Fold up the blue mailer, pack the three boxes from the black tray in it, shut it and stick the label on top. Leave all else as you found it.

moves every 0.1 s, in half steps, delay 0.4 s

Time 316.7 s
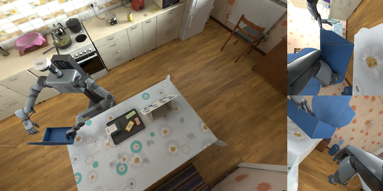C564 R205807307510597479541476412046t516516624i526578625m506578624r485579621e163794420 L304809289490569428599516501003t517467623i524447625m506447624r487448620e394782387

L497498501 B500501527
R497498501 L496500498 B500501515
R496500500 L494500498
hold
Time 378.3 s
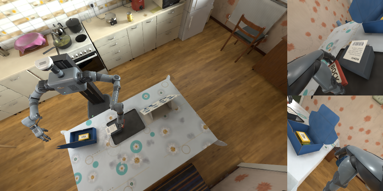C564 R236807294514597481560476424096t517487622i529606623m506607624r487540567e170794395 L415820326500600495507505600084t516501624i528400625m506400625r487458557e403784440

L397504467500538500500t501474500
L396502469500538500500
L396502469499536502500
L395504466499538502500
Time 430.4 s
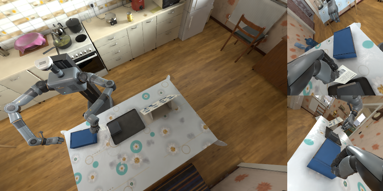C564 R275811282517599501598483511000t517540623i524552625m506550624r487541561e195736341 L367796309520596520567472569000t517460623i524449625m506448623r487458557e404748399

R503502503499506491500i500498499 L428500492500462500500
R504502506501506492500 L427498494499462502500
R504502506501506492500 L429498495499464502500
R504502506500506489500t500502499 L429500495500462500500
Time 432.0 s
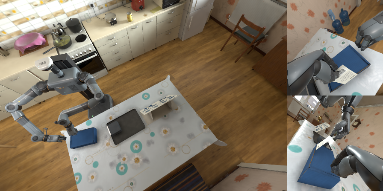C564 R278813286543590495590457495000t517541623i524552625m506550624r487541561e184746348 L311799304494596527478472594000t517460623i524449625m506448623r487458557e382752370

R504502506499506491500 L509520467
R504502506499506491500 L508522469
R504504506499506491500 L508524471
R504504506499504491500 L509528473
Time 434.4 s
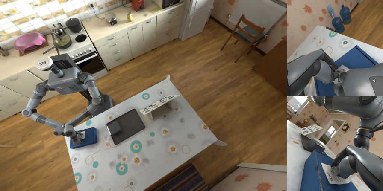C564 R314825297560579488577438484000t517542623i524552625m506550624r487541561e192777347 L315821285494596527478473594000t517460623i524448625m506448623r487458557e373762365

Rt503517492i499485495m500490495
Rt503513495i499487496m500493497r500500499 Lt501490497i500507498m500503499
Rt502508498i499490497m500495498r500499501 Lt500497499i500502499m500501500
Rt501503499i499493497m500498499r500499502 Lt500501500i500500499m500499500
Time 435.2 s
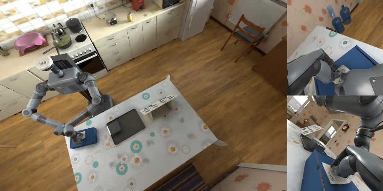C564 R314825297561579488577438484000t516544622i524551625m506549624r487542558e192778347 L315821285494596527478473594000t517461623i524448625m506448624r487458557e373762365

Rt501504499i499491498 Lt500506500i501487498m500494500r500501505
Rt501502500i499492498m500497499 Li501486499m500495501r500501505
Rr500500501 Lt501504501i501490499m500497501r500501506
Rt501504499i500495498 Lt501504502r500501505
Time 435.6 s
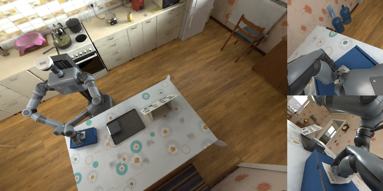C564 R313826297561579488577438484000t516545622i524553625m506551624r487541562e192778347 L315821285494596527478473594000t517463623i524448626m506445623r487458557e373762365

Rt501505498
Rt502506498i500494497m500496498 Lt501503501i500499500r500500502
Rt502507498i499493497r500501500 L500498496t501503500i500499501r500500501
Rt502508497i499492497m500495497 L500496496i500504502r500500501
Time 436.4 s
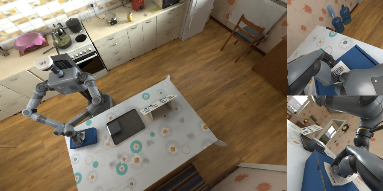C564 R313825297561578487577438484000t516544622i524553625m506551624r487540562e192778347 L316821285494596527478472594017t516470624i525433623m506438625r487460566e373762365

Rt502511496i499489496m500493496r500500499 L505480487t500497500e497480497
Rt502512495m500492496 L505476487e494480493
Rr500500499 L505472487
Rt502507497m500494497 L505472487t500502500i500496501m500497500
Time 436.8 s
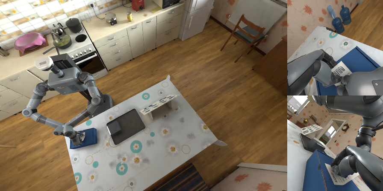C564 R313826297561579488577438484000t516546622i524553625m506550624r487541561e192778347 L316819283494596527478472594017t517471624i525437624m506439625r487460567e373761365

Rt501503499i499491497m500496498 L516470493t500508500i501489500m500491500
Rt501502500i499492498m500497499r500500501 L532470502i501488500
Rt501504499i500495498r500500502 L558466511i501490500m500494500
Ri499494497 L577470523i501494500m500499500
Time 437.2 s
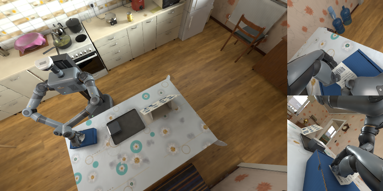C564 R314826298560579488577438484000t516546622i524553625m506550624r487541560e193778347 L316814281494596527478473594014t517469624i525439624m506438625r487460567e372758364

Rt501503499m500497498 L590470528i500498500
Rt501505498i499493497m500496498 L594470529e559478546
Rt501503499m500497498r500500498 L592468529i500501500
Rt500498500i500496499m500499499r500500497 L584472527i500502500
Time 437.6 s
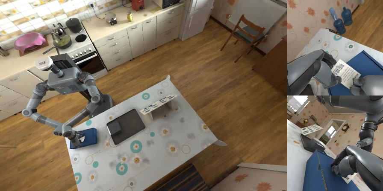C564 R313826297561579488577438484000t516545622i524553626m506550624r487541561e192778347 L321808281494596526478473594030t517476624i526428625m506430625r487460567e376755366

Rr500500498 L563480519i500503500
Ri500496499m500499500r500500501 L539486511i500503500
Rt502509496i499491496m500494497 L519494506i500503500
Rt502511495i499490496m500493496r500500501
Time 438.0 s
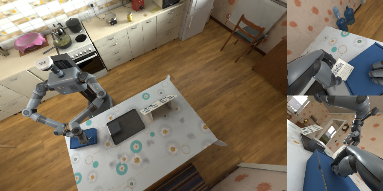C564 R313826297561579488577438484000t517545622i524554625m506550624r487541562e192778347 L343800287494596526478473594033t517477624i526425625m506429625r487460567e389751376

Rt501508496i499492497m500495497r500501498
Rt500499500i500497499m500499500 Li500501500
Rt500496501i500498500m500501501r500501497
R500500500i500499500r500500499 L494500500503502499500
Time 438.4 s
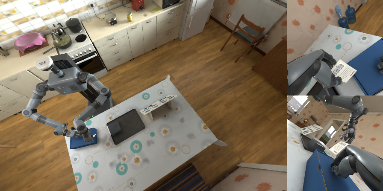C564 R313826297560579488577438484000t516544622i524554625m506551624r487541561e192778347 L352797290494596526478473594032t517477624i526428625m506429625r487460567e394749382

R496498498t500501499i500496498m500499499r500499501 L480502503505504498500
R486490498t502513494i499490496m500493496r500499502 L459502505510508497500
R471480497t502515492i499490495m500492495r500500499 L433504512517514496500
R453476498t501507497i500495498m500497498r500501497 L415506513522518494500
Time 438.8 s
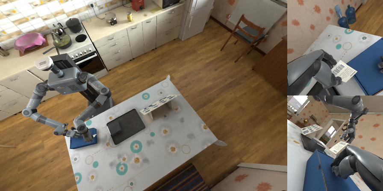C564 R313826297560579488577438484000t516545621i524553625m506550624r487542559e193778347 L353797290494596527478472594031t517477624i526430625m506429625r487460567e394749382

R430478497t500498500i500499500m500501501 L407510512520518493500e446494448
R421482498500500500500t499496501i500500501m500503501 L411512507515512495500i500499500
R427484499t499496501m500502501r500500501 L416514500508508497500
R448490501r500499503 L424520497504504500500
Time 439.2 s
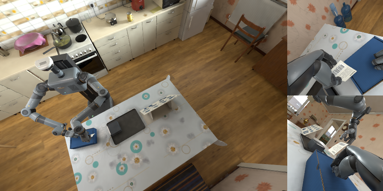C564 R311824297560579488577439484000t516545620i524552625m506549623r487542559e190775348 L345797292497594534483466592031t517477624i526430625m506429625r487460567e390749377

R474494500t500499500i500499499r500499503 L435520495
Rt501509497i500494497m500495498r500499503 L450522495
R498500499t503521491i499488494m500490494r500500501 L471522497
Rt503524488i499487494m500488493r500501498 L489522495
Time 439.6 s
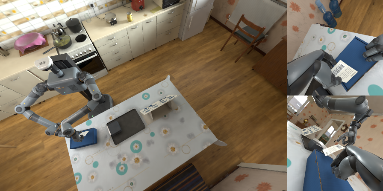C564 R297820297560579487577439484000t516542621i524554626m506551624r486543557e180766353 L328799294505589545490456589031t517477624i526430625m506429625r487460567e378749367

Rt502515493i499491496m500493496 L499522491
Rt501506497i500496498m500497498r500501497 L504522484
Rt500498500i500500501m500501500r500501498 L506524481
R506502500t500495501i500501501m500502501r500501498 L506526479
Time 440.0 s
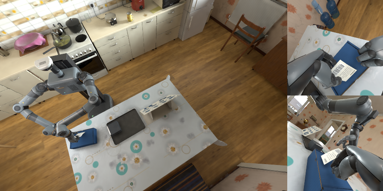C564 R291819297560579488577439484000t516542621i524551625m506550624r487541560e179764354 L315804293506589546491455589031t517477624i526429625m506429625r487460567e371752363

R516502502r500500501 L506528481
R530504506r500499503 L504530484
R546508508i500501500m500499500r500498503 L505532487
R558512511r500499503 L503532488e491504496
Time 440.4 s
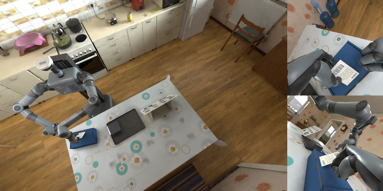C564 R291819297560579488577439484000t516544620i524552624m506550624r486543557e179764354 L315809291505589546491455589031t517477624i526429625m506429625r487460567e368754362

R561512510t501504499i500500499m500497499r500500501 L501532492e491508496
R551508508t500501500i500502501m500499500 L502526494e496512500
R535504505 L501518498
R520504504r500499501 L500510500i500501500
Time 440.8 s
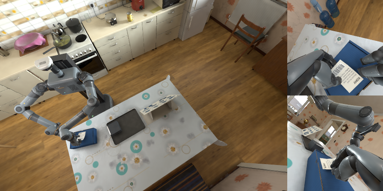C564 R296820297560579488577439484000t515539621i524550625m506552625r487542558e182768352 L316815287505589546491455589031t517477624i526429625m506429625r487460567e365757361

Rt501501500m500499499 L500504500
Rt502511497i500496498m500494497
Rt503522491i499490495m500489494
Rt503517493i499493496m500491495r500501497
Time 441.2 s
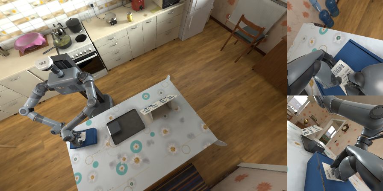C564 R308822299560579488577439484000t515539621i524550625m506551625r487542560e188774349 L316822285505589546491455589031t517477624i526429625m506429625r487460567e364759360

Rt502508497i500498499m500496498
R501504503t501500500i500503501m500501500
R502510501t500498500i500504501r500501498
R502514501r500501500
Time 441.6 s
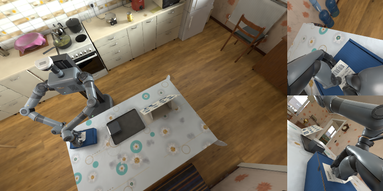C564 R310823299560579488577439484000t515541621i524549624m506549624r487541561e188775349 L316822285505589545491455589031t517477624i526430625m506429625r487460567e364759360

R504516502r500500502
R504518502r500499503 Li500499500
R502514501
Rt501508497i500498499m500495498r500499502
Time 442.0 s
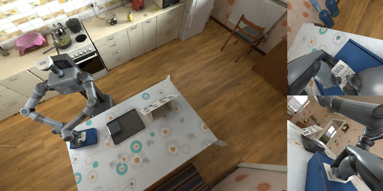C564 R310823300560579488577439484000t515540621i524550625m506550624r487542558e189776349 L316822285505589545491455589031t517477624i526430625m506429625r487460567e364759360

R502506496t503518491i499492495m500489494r500499500
R500498489500500500500t504524487i499489493m500486492r500500498
R499492480499500497500t503521489i499490494m500489493
R496490473499500493500t502512494i500495498m500493496r500501497
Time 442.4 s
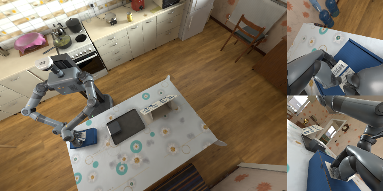C564 R310826300560579488577438484000t515541620i524550625m506551624r487542560e189777349 L316822285505589545491455589031t517477624i526429625m506429625r487460567e364759360

R495498470499500493500t501504498i500499500m500496498 Li500500499
R495506476500500496500t500496501i500503502m500500501r500501498
R497510486499500497500t500494501i500504501m500502501r500501498
R499512493r500500501
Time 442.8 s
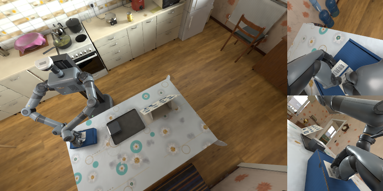C564 R310826298561579488577438484000t515544619i524549623m506549624r487541559e190777349 L316822285505589545491455589031t517477624i526429625m506429625r487460567e364759360

R499512497t500499500i500499500m500499500r500499503 Li500500501
R501512498t500510496i499491497m500493496r500499504
R501512498t501512496i499487495m500491495r500500502 L502502496
Rt501507499i499491497m500493497 L503502493i500501500
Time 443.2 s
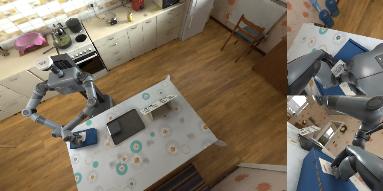C564 R309826292564576487574435485000t516542619i524553625m506550625r486543556e192777348 L316822285505589545491455589031t517477624i526429624m506429625r487460567e364759360

R498510499502502501500t501502501i500495498m500496498r500500501 L504502491
Rt501499502i500496499m500497499r500499502 L503502486
Ri500495498 L504502484
Rt501499502r500499502 L504500484
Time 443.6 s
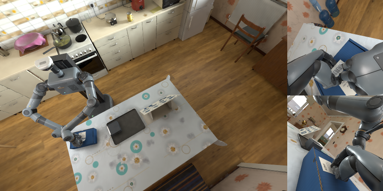C564 R309826292565575487574434486000t516545618i524551625m506551624r487542560e192778348 L316822285505589545491455589031t517477624i526429625m506429625r487460567e364759360

Rt501500502i499493498 L503498486
L502500490
Rr500500501
hold
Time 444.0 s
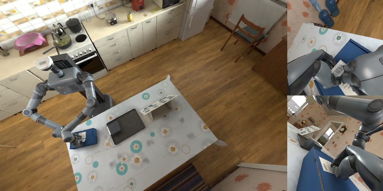C564 R309826292565575486574434485000t516545619i524553626m506552625r487541561e192779348 L317823283505589546491455589030t517477624i526430625m506429625r487460567e362759359

Rt501500501i499494497 L503502499
Rt502501501i499493497
Rt502502501m500495497
Rt501499501i499491497
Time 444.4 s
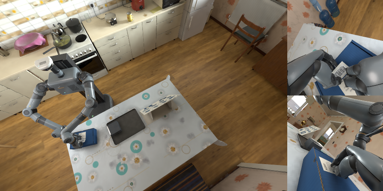C564 R309826292565575486574434485000t516547620i524554626m506552625r487541563e192778348 L317823281505589545491455589031t517477624i526430625m506429625r487460567e360759359

hold
Ri499492498 L501502498
Rt501500500i499492497
Rt501501500m500494497r500500499
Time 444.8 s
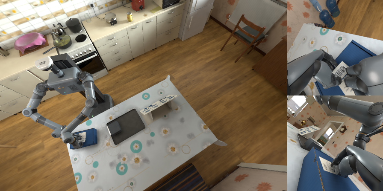C564 R309826292565575486574434485000t516548621i524555626m506553626r487541563e192778348 L317823281505589545491455589031t517477624i526430625m506429625r487460567e360759359

Rt502502500i499491497
Rt501501500i499490497
Rt501499501i499490497 L503500499
Ri499491497m500495498r500500501 L503500497
Ri499493497m500495497 L503498493
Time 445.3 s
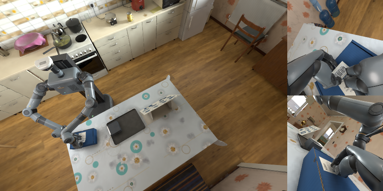C564 R309826292565575486574434485000t516548620i524555626m506553625r487541563e192778348 L317823281505589545491455589031t517477624i526430625m506429625r487460567e360759359

Rt502501500i499492497m500494497 L503490486
Rt502502500r500500499 L505482483498500499500
Rt502503499i499491496m500493496 L506472485494500498500
Rt501501500i499489497m500494497 L511460489490500498500
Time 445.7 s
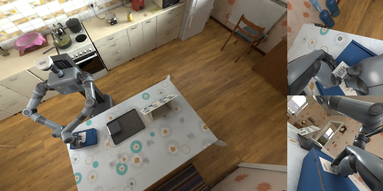C564 R309826292565575486574434485000t516548621i524554626m506553625r487541562e192778348 L317823281505589545491455589031t517477624i526430625m506429625r487460567e360759359

Rt501498501i499490497 L530456501488500497500
Rr500500501 L550460516488500497500
Rt501499501i499493497m500495497 L570468529488500497500e587480542
Rt502500500i499492497 L584472538488500497500e592482550
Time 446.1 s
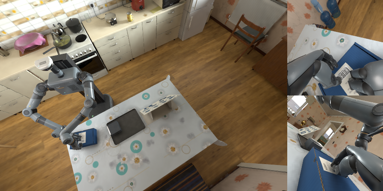C564 R309826292565575487574434485000t516548621i524555626m506553625r487541562e192778348 L318819278506590544491457590031t517477624i526430625m506429625r487460567e359758358

Rt502501500m500494497 L589476542490500498500e587484557
Rt502502500i499491497r500500499 L589476542490500498500
Rt502503499m500493496 L587478542491500496500
Rt501500501i499490497m500494498 L581478539493500497500
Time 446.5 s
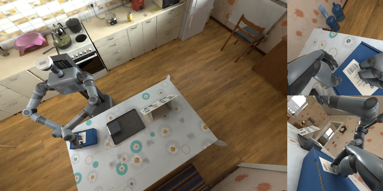C564 R309826292565575487573434485000t516548621i524554626m506552625r487541563e192779348 L328810280508594535490466594031t517477624i526430625m506429625r487460567e372754363

Rt501499500i499492497m500495497 L562484529494500498500
Rt501498501i499490497r500500501 L540490518
Rt502500500i499493497m500495497 L519498508500500500500
Rt502501500i499492497 L506500500
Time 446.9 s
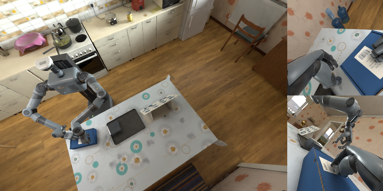C564 R309826292565575486574434485000t516548621i524555626m506553625r487541562e192778348 L347805289510596526490475596031t517477624i526430625m506429625r487460567e390751377

Rt502502500i499492497m500494497r500500499
Rt502503500i499492497
Rt502504499i499492497m500493497
Rt502503499m500494497
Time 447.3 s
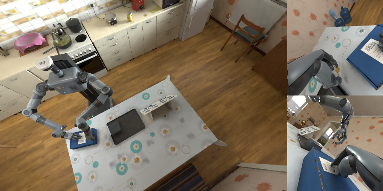C564 R309826292565575486574434485000t516548621i524554626m506552625r487541563e192778348 L356802294511597523489478597031t517477624i526430625m506429625r487460567e397749385

Rt502497501i500495498m500497498r500501498
Rt501495502i500497499m500498499r500501499 L500500496
Rt501495501
Rt501499500i500496498m500496498r500500501
Rt502509495i499491496m500491495
Rt502510495i499490496m500491495r500500499 L500502500
R501502498t501508496i499492497m500492496r500500498
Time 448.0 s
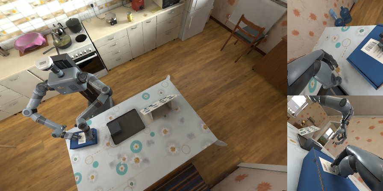C564 R309826292565575486573434485000t516547621i524553626m506553625r487541561e192778348 L357802294511597523489478597031t517477624i526430625m506429625r487460567e397749385

R503486493501500503500t501503499m500494498
R508478475503500510500t501501500i500497498m500497498
R518480445505500519500t502504499i500497498m500496497r500500501
R518496434504500523500t502506499i500496498
R512514455502500516500t502507498i500495498m500495497
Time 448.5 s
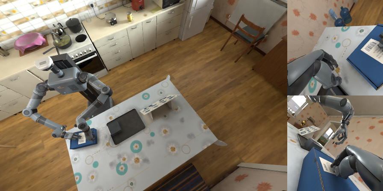C564 R309826292565575487574434485000t515546620i524552625m506551625r487541560e192778348 L356802294511597523489478597031t517477624i526430625m506429625r487460567e397749385

R503524482t503508498i500495497r500500501
Rt503509497i500494497m500494497
R498504499t502506498i500495497m500495497r500500499
R503490499t501497501i500499499m500499499r500500497
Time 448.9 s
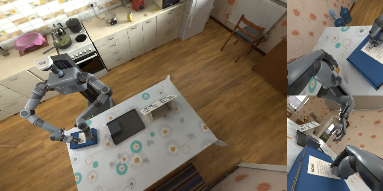C564 R312823284557581488579442483000t515544621i524551625m506550625r487541560e200767339 L356802293511597523489478597031t517477624i526430625m506429625r487460567e397749385

R518482503501500507500t501496501i500500499r500501498
R546484510503500514500r500500499
R555498514502500516500t500498500i500501500m500499500r500500501
R537516509502500512500r500499502
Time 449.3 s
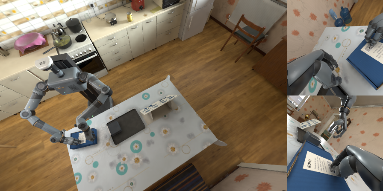C564 R312825280554584489582445483000t515546621i524551625m506551625r487541561e203766338 L356802294511597523489478597031t517477624i526430625m506429625r487460567e397749385

R514524503
R502514501
R497506501t501501499i500500499m500498498r500500501
R498494504t502513495i499493497m500492495
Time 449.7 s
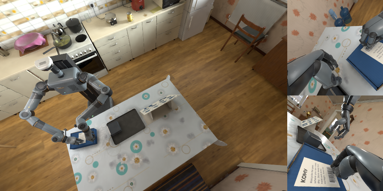C564 R320823281547588490586452482000t515542621i524551625m506551625r487542559e209761334 L356802293511597523489478597031t517477624i526430625m506429625r487460567e397749385

R497486518499500502500t504519492i499489495m500489493r500501499
R490486546t504521491i499489494m500489493r500501498
R486498555t505521491m500489493r500501498
R489518537t505521491i499488494m500488493r500500498
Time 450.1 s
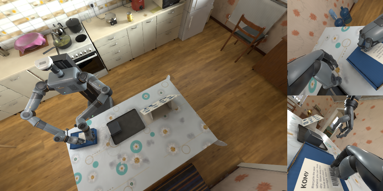C564 R322825282545589491587454482000t515543620i524551625m506551625r487541561e211761334 L356802294511597523489478597031t517477624i526430625m506429625r487460567e397749385

R498524514t505521490m500487492r500500498
R503514503t505522489i499486493m500486492
R501502503t505516493i499489495m500489494r500501498
R498490506t504508496i499493497m500493497r500501498
